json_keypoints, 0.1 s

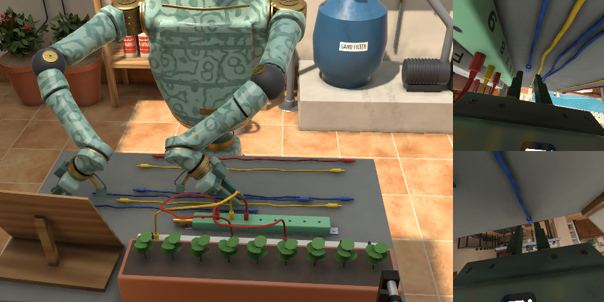R 489 -401 40, -2 -71 -70, 100 -2 -2, 24. L 483 115 44, 5 71 -71, -100 7 1, 24. Base. Camera 1610 231 993, -81 -10 -57, -10 99 -3
{"right": {"points": [492.0, -315.4, 124.4, 467.2, -400.7, 40.7, 511.1, -401.5, 40.1]}, "left": {"points": [477.0, 30.4, 128.6, 460.8, 116.7, 43.9, 504.8, 113.4, 43.6]}, "base": [0.0, 0.0, 0.000]}

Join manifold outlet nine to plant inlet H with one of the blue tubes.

{"right": {"points": [491.4, -319.6, 121.8, 467.6, -405.1, 38.1, 511.5, -405.4, 37.4]}, "left": {"points": [477.1, 33.9, 125.2, 461.3, 120.2, 40.4, 505.3, 116.7, 40.1]}}
